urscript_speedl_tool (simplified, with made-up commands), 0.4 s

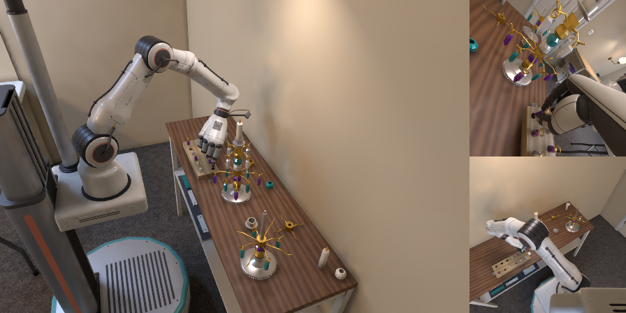R -74 863 1115, -24 97 0, -16 -4 -99, 0, tips 30 53 176, 30 83 178, 8 57 91, -14 54 84, -30 54 77. Base. Camera 945, 2 60 80, 100 -3 0

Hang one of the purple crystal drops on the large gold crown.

speedl(in_tool([-0.032, 0.086, -0.101, 0.00, 0.09, -0.15]), a=5)
rq_move(255)
set_thumb([0.000, 0.000, 0.000])
set_index([0.000, 0.000, 0.000])
set_middle([0.000, 0.000, 0.000])
set_ring([0.000, 0.000, 0.000])
set_little([0.000, 0.000, 0.000])
set_base([0.000, 0.000, 0.000])
